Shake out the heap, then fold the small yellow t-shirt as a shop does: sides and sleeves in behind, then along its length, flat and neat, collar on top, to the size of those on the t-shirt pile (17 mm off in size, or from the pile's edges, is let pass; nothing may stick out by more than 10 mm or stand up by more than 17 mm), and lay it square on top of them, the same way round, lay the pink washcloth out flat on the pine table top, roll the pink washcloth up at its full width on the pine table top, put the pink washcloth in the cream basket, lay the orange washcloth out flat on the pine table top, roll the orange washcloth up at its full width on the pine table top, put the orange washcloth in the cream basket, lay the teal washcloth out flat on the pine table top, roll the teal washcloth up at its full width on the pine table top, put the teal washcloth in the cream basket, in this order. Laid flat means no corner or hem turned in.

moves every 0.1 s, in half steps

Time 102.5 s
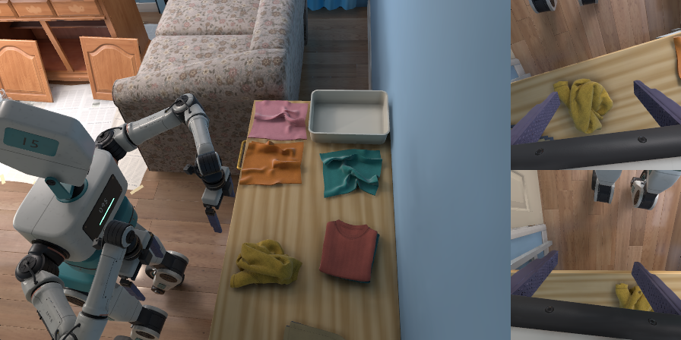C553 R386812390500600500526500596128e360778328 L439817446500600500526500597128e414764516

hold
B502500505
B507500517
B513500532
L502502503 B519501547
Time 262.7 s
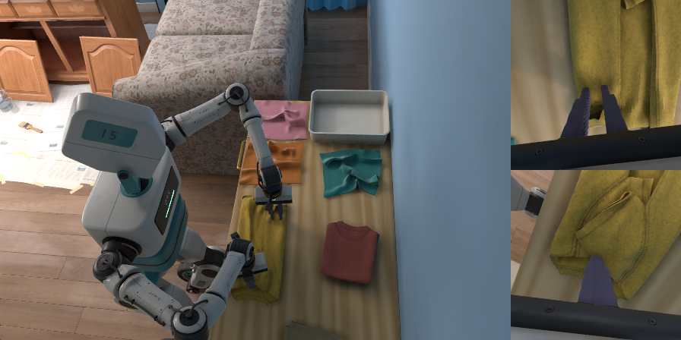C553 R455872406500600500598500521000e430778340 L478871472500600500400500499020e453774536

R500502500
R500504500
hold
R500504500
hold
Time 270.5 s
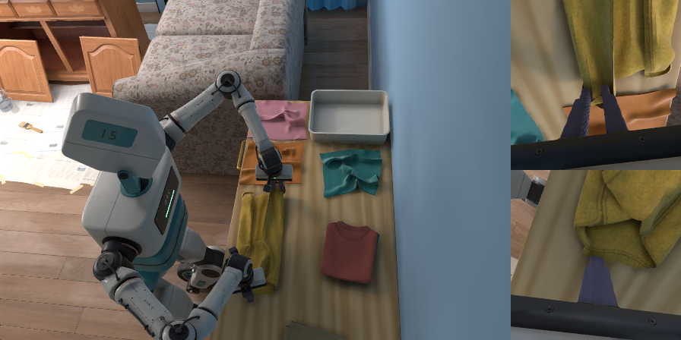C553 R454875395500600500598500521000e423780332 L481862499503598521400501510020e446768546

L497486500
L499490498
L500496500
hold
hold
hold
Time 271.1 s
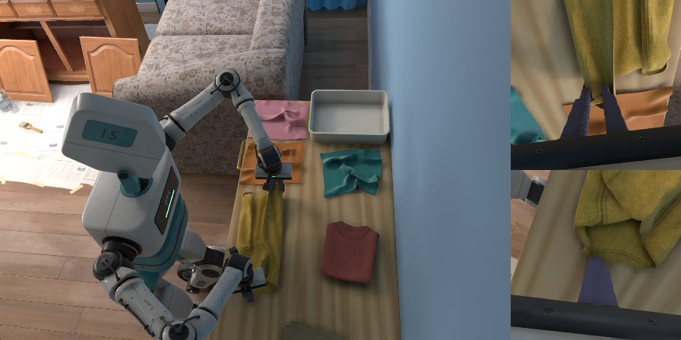C553 R454875395500600500598500521000e423780332 L480860499503598521400501510020e446767546

R499494498500500500540 L497490495496502501520
R499484498 L490478490488502501500
R500470500 L484466484480504502500
R500460500 L482460481476504505500
R501452502500502500500 L483458483479504505500
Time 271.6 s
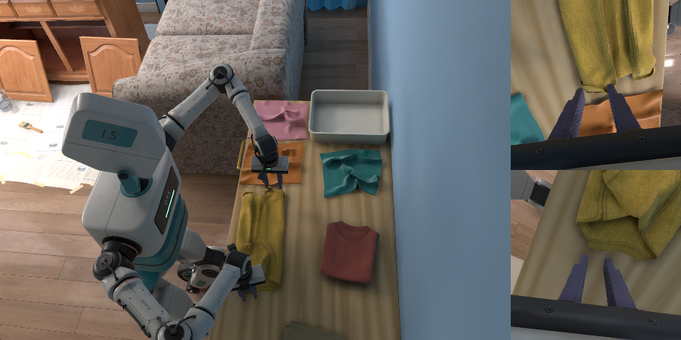C553 R454869394500600500598500521028e421777331 L477853496501600508401500512040e440766553

R500450503498506501500 L483458487482502503500
R501448509498512501500e499468506 L486458490e479486515
R502446516500516500500 L487460495
R505448521500516500500 L488462494
R505448528500516500500 L489464495
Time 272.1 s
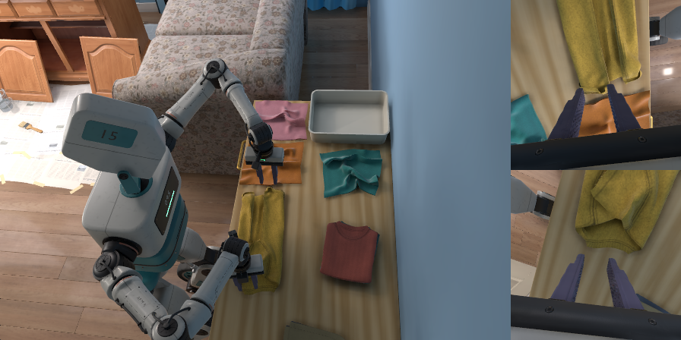C553 R455853398500600500600500509040e421770332 L473841493501600500401501513040e435763557

R506446535500516500500 L490468497
R506446540500516500500 L489470498
R508448546500516500500 L492472499
R510448552500514500500 L494474499
R510452552500514500500e520468545 L496478498
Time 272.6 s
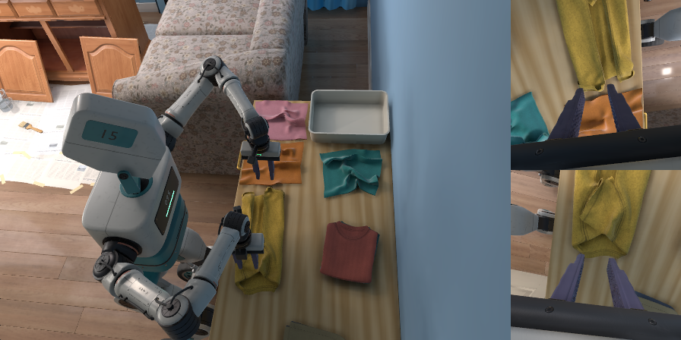C553 R457838411500600499600500494040e426762341 L471833493500600500401500513040e434761558

R508458549500514500500e516468543 L497484500
R506466540500510500500 L499490498
R505476528500506500500 L500494500
R503488515
hold
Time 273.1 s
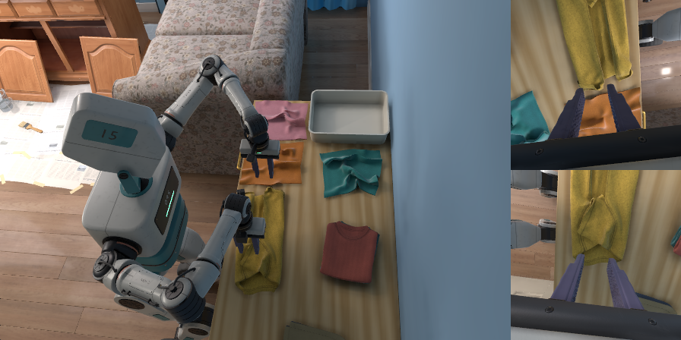C553 R458831418500600499599500487040e429757350 L471831493500600500401500513040e433760558

hold
hold
hold
R501512494500500500540
R503524490500500500540
R504538485501498502540
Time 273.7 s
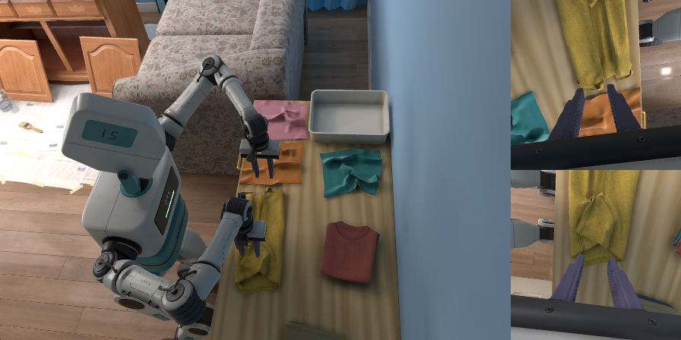C553 R458835417500600499599500487040e429758349 L471831493500600500401500513040e433760558

R506548481503496500540
R507558478502496499540
R507564478500496500533
R504566482500496500500
R505566487500496500500e505528494
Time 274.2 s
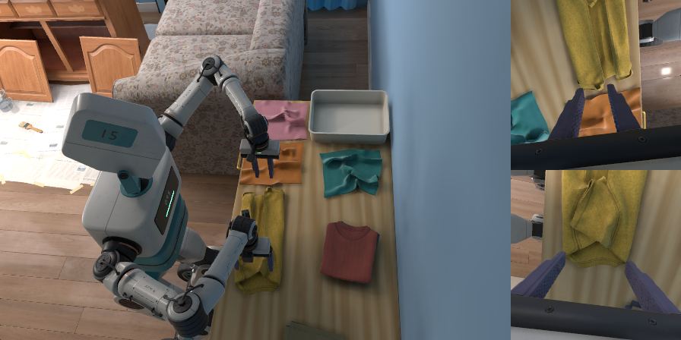C553 R460852412499600500600501491103e430767345 L471831493500600500401500513040e433760558

R503566490e506524498
R502564496502496499500
R502560499
R500554500
R500544500
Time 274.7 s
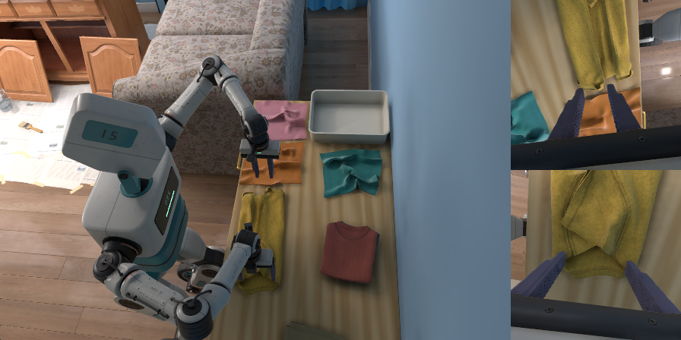C553 R460868411499600501600501493103e432775345 L471831493500600500401500513040e433760558

R500530500
R500514500
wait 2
R500500500
R500502500
hold
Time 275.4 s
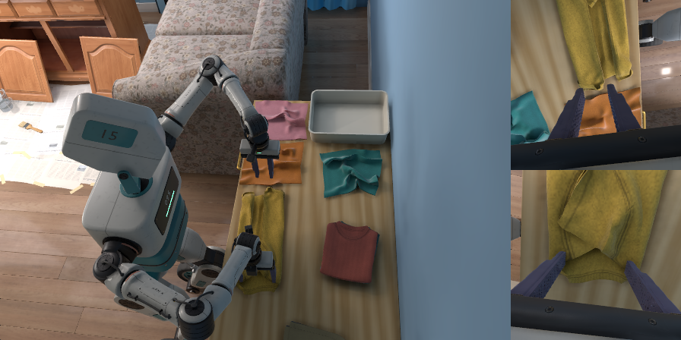C553 R460871411500600501600500493103e433777345 L471831493500600500401500513040e433760558

hold
hold
R500502500
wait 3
R500502500
hold
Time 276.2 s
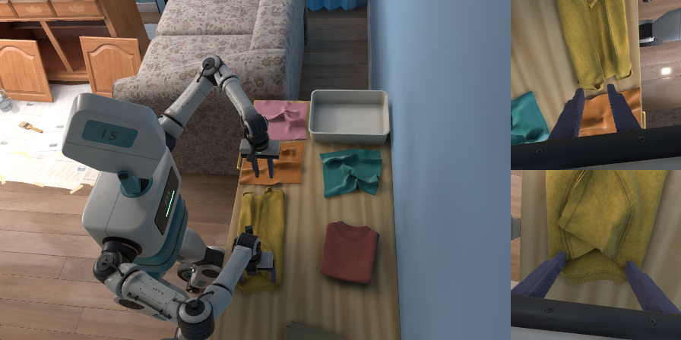C553 R460872411500600501600500493103e433777345 L471831493500600500401500513040e433760558

hold
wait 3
R500502500
hold
R500504500
hold
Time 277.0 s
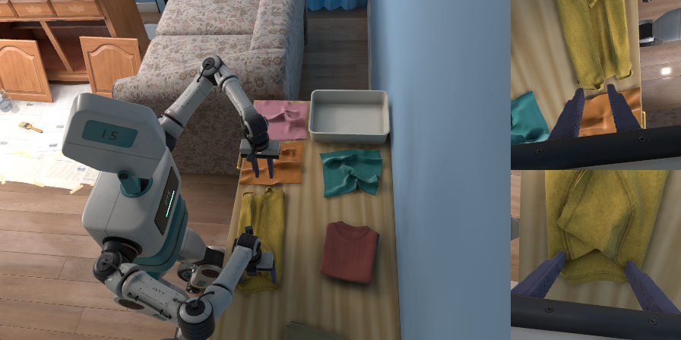C553 R460872411500600501600500493103e433778345 L471831493500600500401500513040e433760558

hold
hold
hold
hold
R500502500
hold
R500502500
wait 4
R500502500
hold
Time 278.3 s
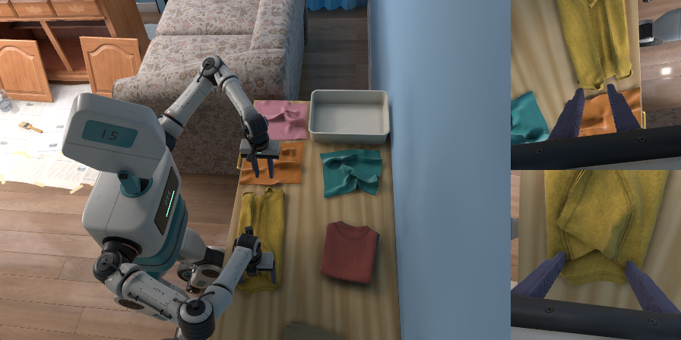C553 R460873411500600501600500493103e433778346 L471831493500600500401500513040e433760558

R500502500
R500502500
hold
hold
R500500500500500500517
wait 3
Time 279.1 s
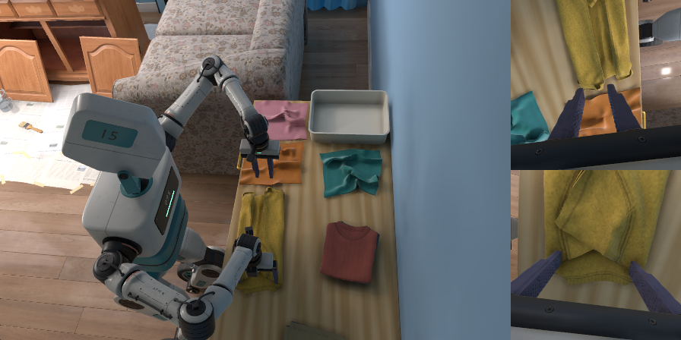C553 R460873411500600501600500493120e433778346 L471831493500600500401500513040e433760558

hold
hold
R500502500
hold
R500504500
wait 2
R500502500
R500504500
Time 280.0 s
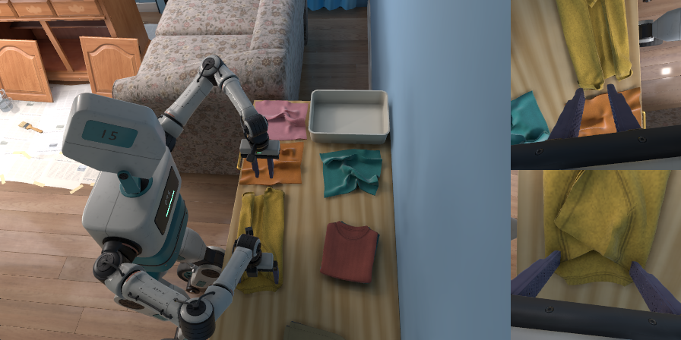C553 R460874411500600501600500494120e433779346 L471831493500600500401500513040e433760558

hold
hold
hold
L496508488500500500540
L493516476500500500540
L487526465500500500540e518492477
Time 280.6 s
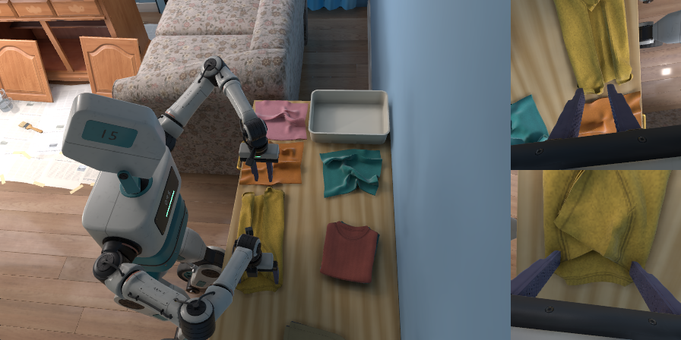C553 R460874411500600501600500494120e433779346 L469833489500600500401500513046e435760556

L484534457500498500540
L481542452498498501540
L482550451498498501524
L485554454500496500500
L485554459
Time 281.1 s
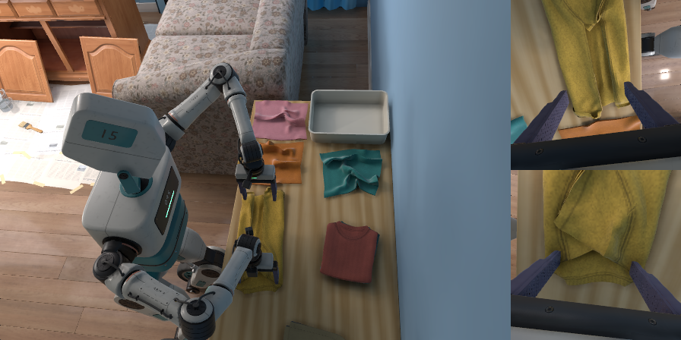C553 R460874411500600501600500494120e433779346 L465846476500600501401500510102e443760547

L488556467497498500500
L492558471497498500500e523514474
L495558479
L496558483500498500500
L497558490
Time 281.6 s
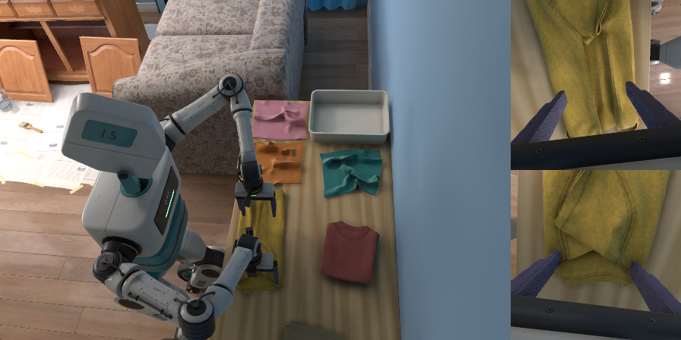C553 R460874411500600501600500494120e433779346 L462862470499600500400499509102e450765539

L500554493
L499544496
L500530497
L502516499
hold
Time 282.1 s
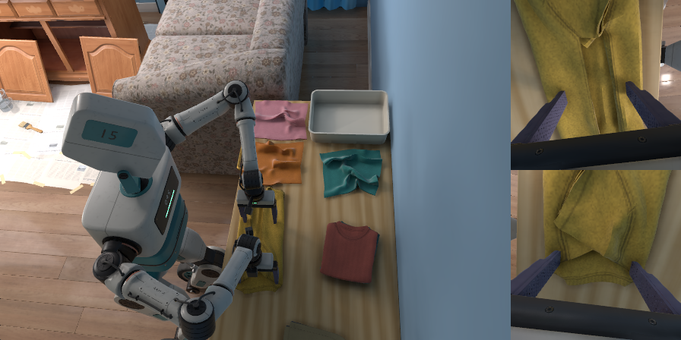C553 R460874411500600501600500494120e433779346 L463871469500600500400500509102e453771536

L500500500
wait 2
R499502498 L501500504
R498502497 L501500509
R498502494 L500500514
R499502491 L500500517
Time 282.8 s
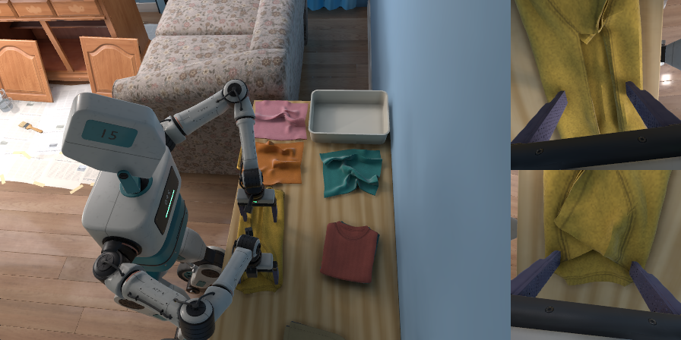C553 R460874410500600501600500493120e433779345 L463871471500600500400500509102e452771538

R497502490500502500500 L502500520
R496504488 L503500522
R496504488 L502500523500498500500
R497502490 L502500523
R497502490497502500500 L502500523e487492519
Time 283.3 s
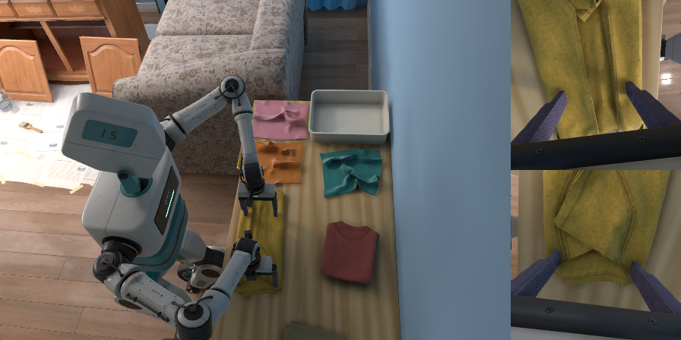C553 R459874408500600501600500493120e432778343 L463871477500600500400500508102e449771544

R497504490 L502500523
R497504490 L502500523
R496502488 L502500523
R496504488500502500500 L502502523
R497504490 L502502523e485514528
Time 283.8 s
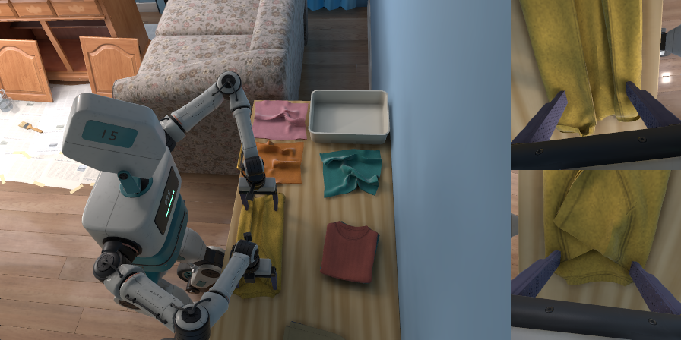C553 R459874406500600501600500491120e430778341 L464871484500600500400500508102e445771549

R497504490 L502500523e483518532
R497504490 L502500523e484514526
R497504490498502501500 L502500523
R499504488 L502502523
R499502488 L503502525
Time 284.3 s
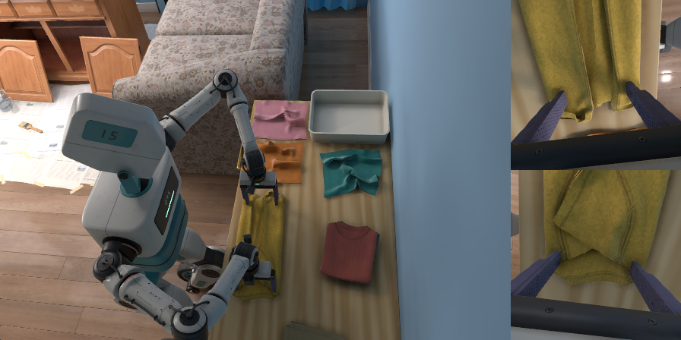C553 R458874404500600501599501490120e429778340 L464871490500600500400500508102e441774555

R497502490 L502500523
R499504491500502500500 L502500523
R499504491 L502500523e482514523
R497504492 L502500520e482516523
R497504492 L501502519e484510519
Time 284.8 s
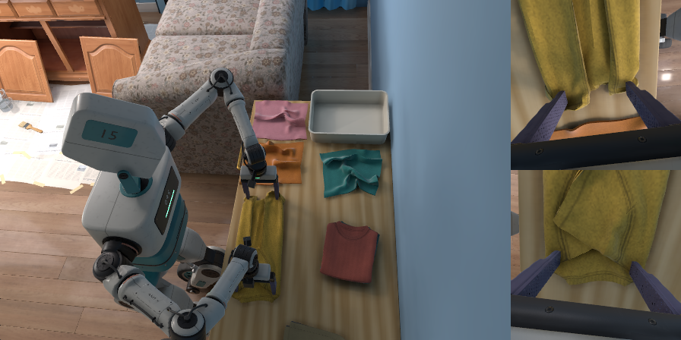C553 R458874402500600501599500489120e428778338 L465871497500600500400500508102e436777561

R497502492498502501500 L500500514e488508514
L500500510e493504507
R499504496
L501500502
L501500502
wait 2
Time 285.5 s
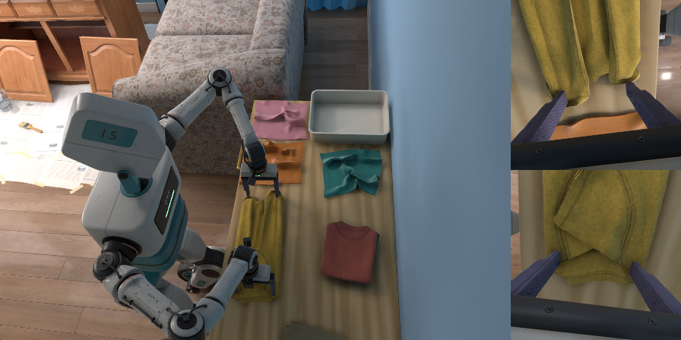C553 R458874401500600501599501488120e428778338 L465871499500600500400500508102e435778563

L499500496
L499498491
L499498488
L499496488
L500496490
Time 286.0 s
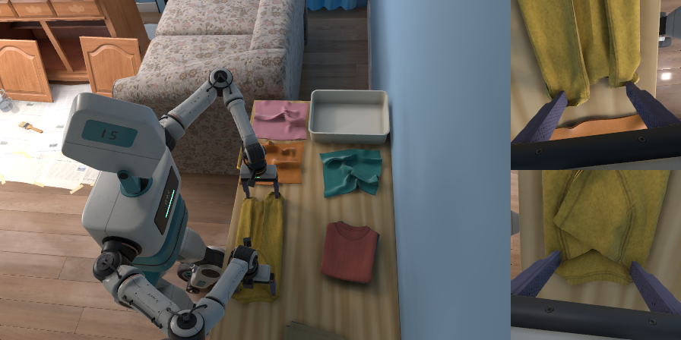C553 R458874401500600501599501488120e428778338 L465871497500600500400500508102e436777561

L500494493499500498500
L500494497
L501494502
L501496509
L501496512
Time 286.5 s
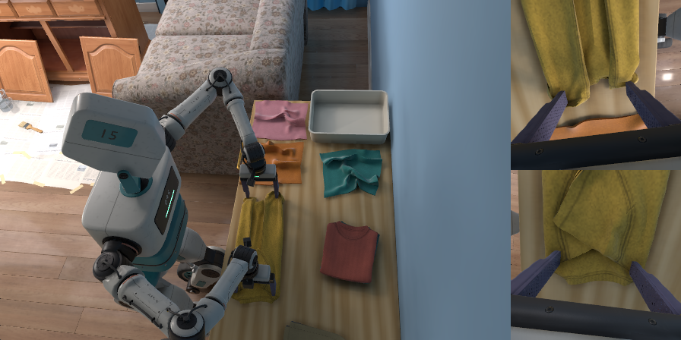C553 R458874401500600501599501488120e428778338 L465869497501600499400501508102e435777562

L501498512
L502498513
L502500513
L502500513
L502500513
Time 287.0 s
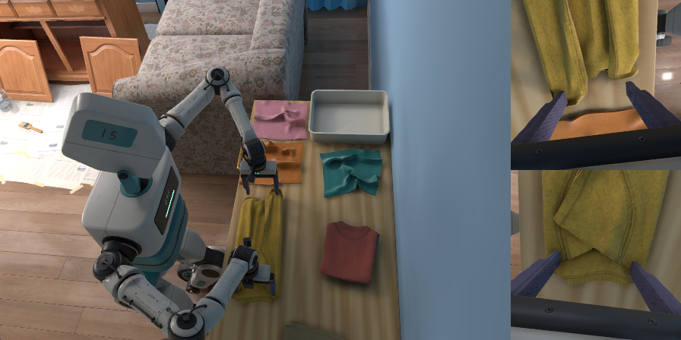C553 R458874401500600501599501488120e428778338 L465869500500600499400500508102e433778564

L502500513
L502500513
L504500512
L504500512
L501500512
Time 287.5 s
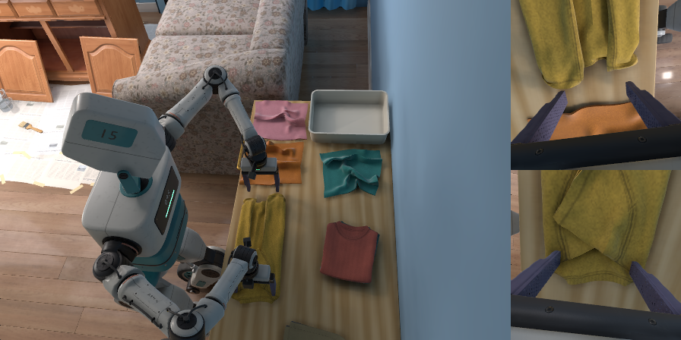C553 R458874401500600501599501488120e428778338 L466869504500600499400501508102e430778566

L501500512
L500500510
L500500507
L501500504
hold
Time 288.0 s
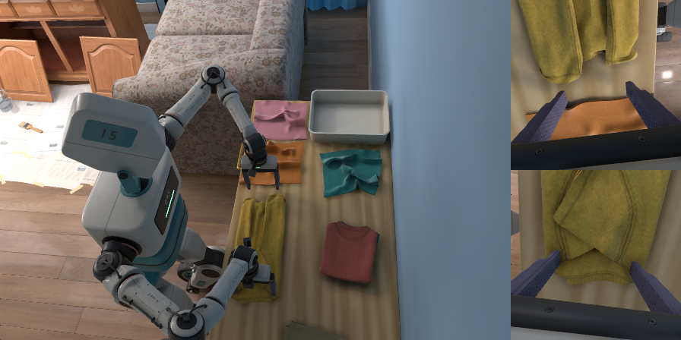C553 R458874401500600501599501488120e428778338 L466869506500600499400501508102e428779568

L501500502
hold
hold
R499496498
R499490498499500498500
R502482499
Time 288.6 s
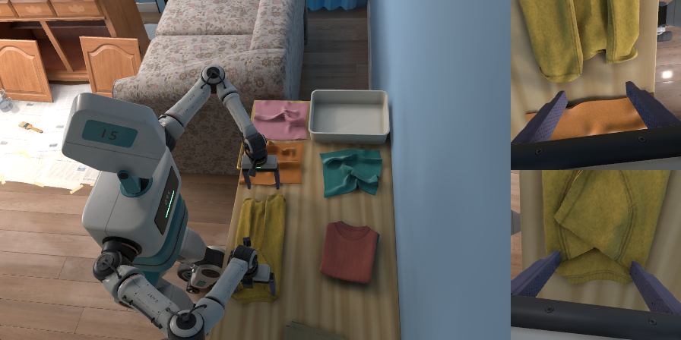C553 R457873401500600501599500488120e428778337 L466869506500600500400500508102e428779568

R502474499
R500470500
R500472500
R500478500
R500484500
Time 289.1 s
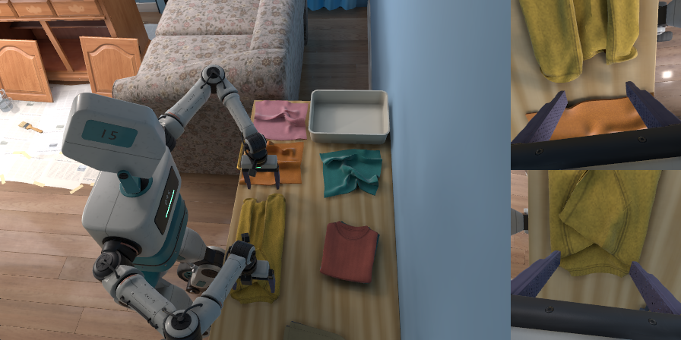C553 R458866401500600500599500488120e426774337 L466869506500600500400501508102e428779568

hold
hold
hold
R507498503498500501491
R513494505
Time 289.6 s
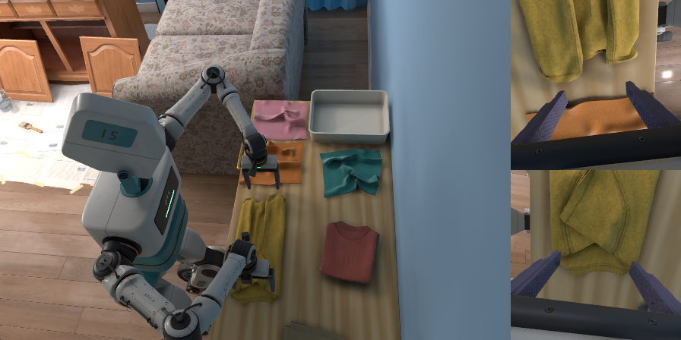C553 R458865401500600500599500488120e426774337 L466869506500600500400501508102e428779568

R520492508
R527492510500500500491
R529494513
R532498517499498498491
R534504520
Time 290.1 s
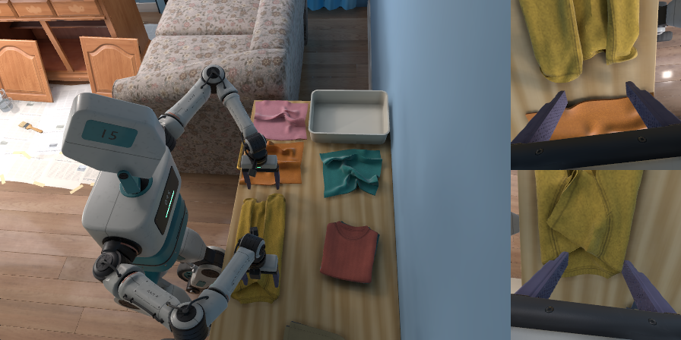C553 R465863404500600499599500489093e430774342 L466869506500600500400501508102e428779568

R532508521500500500491
R527514520
R523518518502500499491
R512524513e510504517
R503526508499500498491e506508508
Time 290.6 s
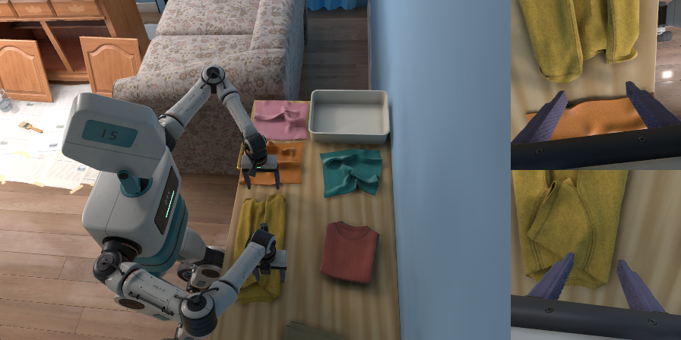C553 R472868409500600500599500489075e435776349 L466869506500600500400500508102e428779568

R498522501e503508505
R497518500502500499491
R498510501
R500502500500500500491
hold
